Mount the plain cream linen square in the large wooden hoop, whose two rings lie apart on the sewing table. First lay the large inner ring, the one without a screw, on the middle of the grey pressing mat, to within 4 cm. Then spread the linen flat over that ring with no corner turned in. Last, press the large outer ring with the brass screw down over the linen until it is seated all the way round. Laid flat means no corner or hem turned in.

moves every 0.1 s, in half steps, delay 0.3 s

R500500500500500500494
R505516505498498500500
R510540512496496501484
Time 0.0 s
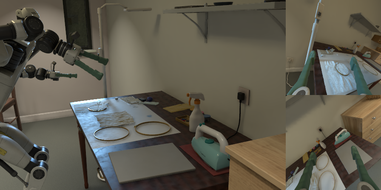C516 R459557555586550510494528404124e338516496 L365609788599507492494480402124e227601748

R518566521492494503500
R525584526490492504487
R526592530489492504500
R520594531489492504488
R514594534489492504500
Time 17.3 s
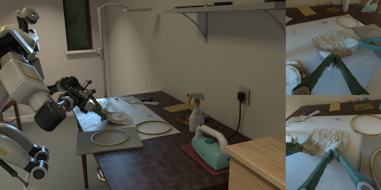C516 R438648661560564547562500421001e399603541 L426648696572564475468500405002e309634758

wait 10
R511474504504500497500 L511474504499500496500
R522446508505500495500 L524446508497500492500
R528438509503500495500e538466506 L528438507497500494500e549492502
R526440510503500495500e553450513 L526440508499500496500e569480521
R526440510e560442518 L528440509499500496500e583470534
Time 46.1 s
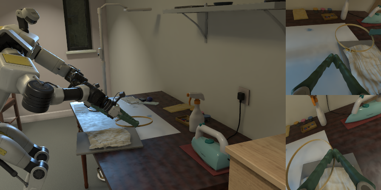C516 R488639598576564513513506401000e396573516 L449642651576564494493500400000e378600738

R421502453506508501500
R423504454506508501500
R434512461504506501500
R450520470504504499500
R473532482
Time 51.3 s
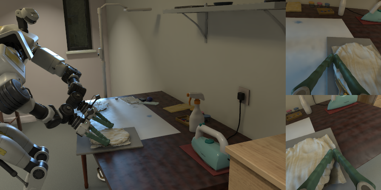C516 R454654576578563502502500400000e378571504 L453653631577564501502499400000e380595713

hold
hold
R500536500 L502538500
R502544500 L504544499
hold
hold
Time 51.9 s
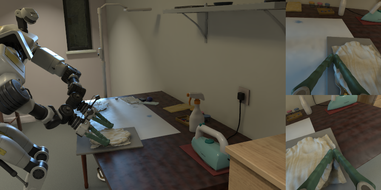C516 R454654576578563502502501400000e378571505 L453654631578563501502499400000e380594713

hold
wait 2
R500540500 L504542499
R500516500 L504518499
R502488502497498507510 L502490500
R511456506499498504508 L502456502
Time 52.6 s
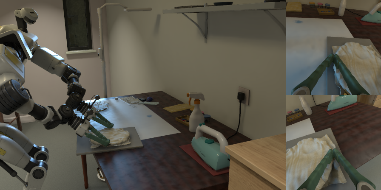C516 R454654576578562502501501400000e378572505 L453654631578563501503498400000e381594713

R525436514500496500525 L499424508500502500514
R545456525500494500500 L490424526500506498500
R567486533500492500538 L487438545501512496531
R584504540500490502500 L486448559501518496500
R591506545500488502539 L482452574499524494530
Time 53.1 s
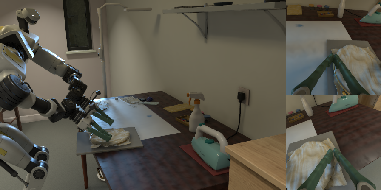C516 R457646578577564503503500400006e379564503 L453645631577564500501500400000e381595715

R589504547500486500500 L480458572499522494500
R587504546500486500513e546532541 L482466558499516496500
R569520533500490500500e539528538 L488482535502510498500
R540542517 L496494515
R514548508500498500500
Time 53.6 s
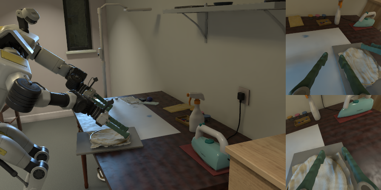C516 R479645589576564510513500401064e388571510 L448630647578561487484499401040e378599739

R502534502 L500500498500500500500
R498524498
R498520498 L500502500
R507516493
R517510481
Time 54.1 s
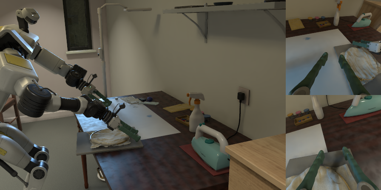C516 R489653594576564514518500402066e394578517 L447627652578560483479500402040e376601744

R532510462
R545510445498498502500
R550508439
R550508435500498500500
R550508435
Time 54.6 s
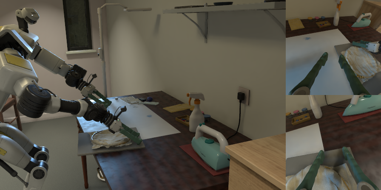C516 R492655590576564514518500402066e394579516 L447627652578560483479500402040e376600745

R550508435
R552508436
R552508436498498500500
R550508437
R550508435500498500500
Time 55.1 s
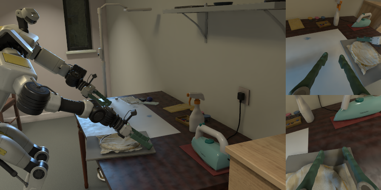C516 R505655575575564515519500402066e394576515 L447627652578560483479500402040e376600745

R552508436
R552508436
R550508437
R550508437
R548508437498498500500
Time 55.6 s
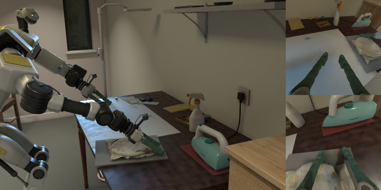C516 R519655559575564516521500402066e397575517 L447627652578560483479500402040e376600745

R550508437
R550510437
R547510441500500500500
R542510448e553494558
R535512455e553492562
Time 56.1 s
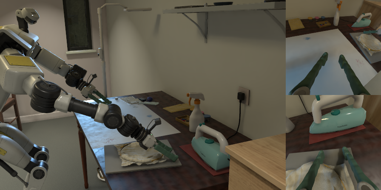C516 R532655544575564517522500402066e404577524 L447627652578560483479500402040e376600745

R526510463
R514508477498500502500
R504502489
R501482494
R499456494
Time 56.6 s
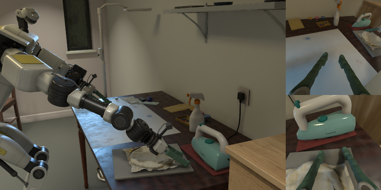C516 R542655532575564518523500403066e417575539 L447627652578560483479500402040e376600745

R496434499
R486428498
R466432494
R452436490
R441440488
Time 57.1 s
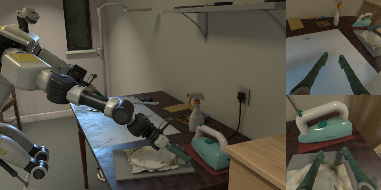C516 R543647531575564517523500403066e415570533 L447627652578560483479500402040e376600745

R444450491
R467472496
hold
hold
R502504502
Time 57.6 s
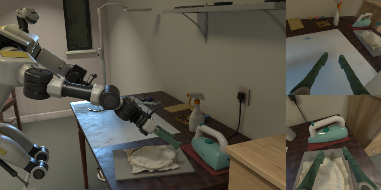C516 R530630528575564517522499403066e399560514 L447627652578560483479500402040e376600745

hold
R498500500
R500500500
R500500502
R500500502
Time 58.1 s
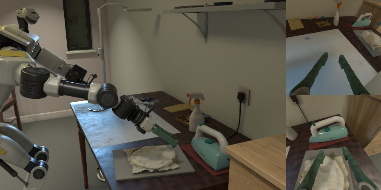C516 R529629528574564517523500403066e398559513 L447627652578560483479500402040e376600745

hold
hold
R487490498
R475480496
R481482495
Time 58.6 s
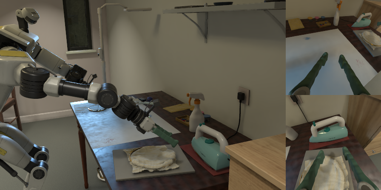C516 R529629529574564517523500403066e398559513 L447627652578560483479500402040e376600745

hold
hold
hold
L500500500
hold
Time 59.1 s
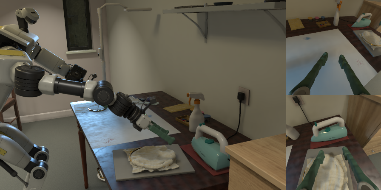C516 R526626528574564517523500403066e395557510 L447627652578560483479500402040e376600745

R498498498
hold
R500500498
hold
hold
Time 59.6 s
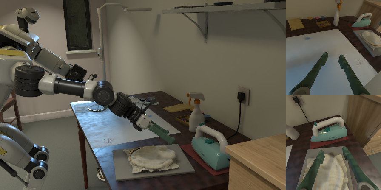C516 R526626528574564518523500403066e394557510 L447627652578560483479500402040e376600745

hold
R521524504500502500500
R542548509
R559570514500504500500
R566578515
R555578515500504498500
R542572509
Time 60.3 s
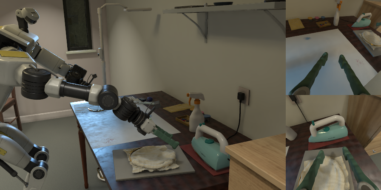C516 R531633529575564517522500402066e399560514 L447627652578560483479500402040e376600745

R523558504
R507542503498502500500 L500500500
R500530498
R498522500
R495516507
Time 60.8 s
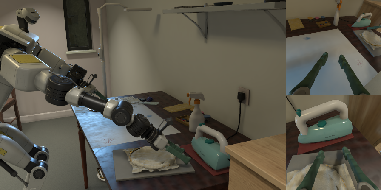C516 R543650531575564516520501402066e414573533 L447628652578560483479500402040e376600745

R489512520
R475510541
R461508557
R454508565
R453508571
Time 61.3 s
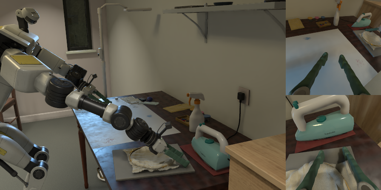C516 R541655534576564515519500402066e414576534 L447627652578560483479500402040e376600745

R453508571
R453508571
R453508569
R453508571
R455508569
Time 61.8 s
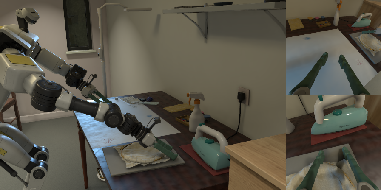C516 R530655550576564514519500402066e404575523 L447627652578560483479500402040e376600745

R453508571
R453508569
R453508569
R453508571
R453508569
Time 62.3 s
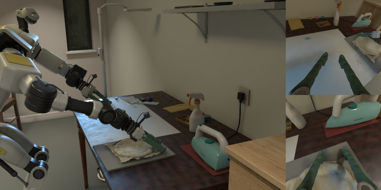C516 R519655566576563514519500402066e400575519 L447627652578560483479500402040e376600745

R453508571
R453508569
R458508562
R466508549
R479508530
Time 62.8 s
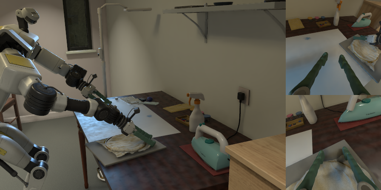C516 R507655586576564515519500402066e399578520 L447627652578560483479500402040e376600745

R490504514
R495480505
R494452503500500502490 L502502498500500500492
R482436491500504500488 L514510485500496502500
R458442479500506500467 L531522470500490502479
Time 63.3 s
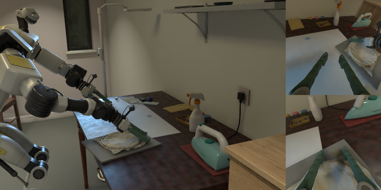C516 R501655594575564515519500402066e399580522 L447628652578560483479500402040e376600745

R431468463500510500500 L545536454500486502500
R413490454500512500467 L556542446501482504483
R402502452500514500500 L557544443501480506500e516480404
R404502452500516500474 L555544444499482504489
R420502459500512500500 L545536454498486502500
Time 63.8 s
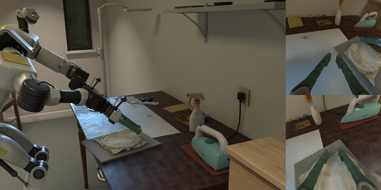C516 R490643589576564510513500401030e395572514 L455634644578561490487500401016e381596737

R440502470500508502500 L533524468500490502500
R469502483500506500500 L519514482
R491502495
L500502500
R500500500
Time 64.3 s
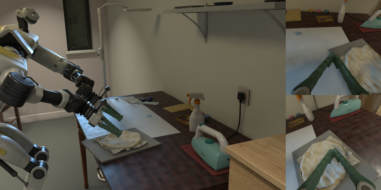C516 R469643578577564502503500400000e383564505 L467643633577564501502500400000e383590713

hold
R498502498500498502516
R478504490500490502500 L498504513
R455506477500478500535 L497510527
R438508470500470500500 L496508523
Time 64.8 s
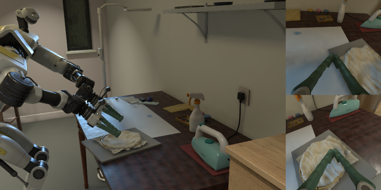C516 R468643578577564502502500400000e382563504 L467643632577564501501500400000e383589712

R429508466500466500531
R429512464500464498500 L500500500500498500500
R431514465500464498517
R451526474500474500500
R473540486502486500500
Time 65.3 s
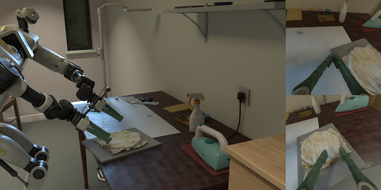C516 R454645571574565519526500403049e373549498 L467644636577564501501500400000e383590716

R489540498
R496530499
R500520500
R498516502
R496512513498502500500
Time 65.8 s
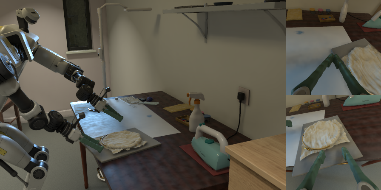C516 R444652566570564532541500409060e370544497 L467644636577564502502500400000e383590715

R491510528498506500500
R487508545500508502500
R481508556500510502500
R478508563500510502500
R478508563500510502500
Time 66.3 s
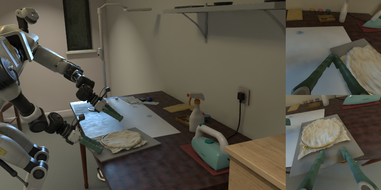C516 R443655570571564529538500408060e371549497 L466644636577564502502500400000e383590715

R480508558500508502500e514572522
R483508552500508502500e512568522
R488508535e507546517
R493506516e503518508
R497486507
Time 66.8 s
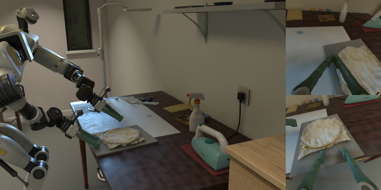C516 R439655584574564522529500404060e374564501 L466644636577564502502500400000e383590715

R499460506500500502491
R516442499500504500500
R534446494500508500470
R561468489500514500500 L500500500
R583490486500520500462
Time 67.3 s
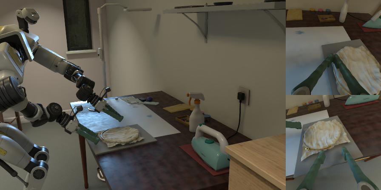C516 R438650587574564521527500404060e375566502 L467644636577564502502500400000e383591715

R595500484500522500500
R593500484500522500480
R575498485500520500500
R551500489500514500500
R528502495500508500500
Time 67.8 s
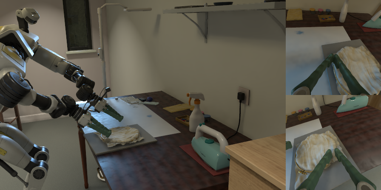C516 R458644584576564508511500401007e379563503 L467644636577564502502500400000e383590715

hold
R500500500
hold
hold
R502510500500494502500 L494510499500496500500
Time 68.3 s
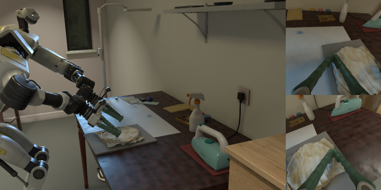C516 R468644582577564501502500400000e384567506 L467644636577564502502500400000e383590715

R504520501500490502500 L488520500500490500500
R504524499500492500500 L488524500500492500500
R502524500 L494524499
R500520500e505506505 L498520500
R500516502 L500516500
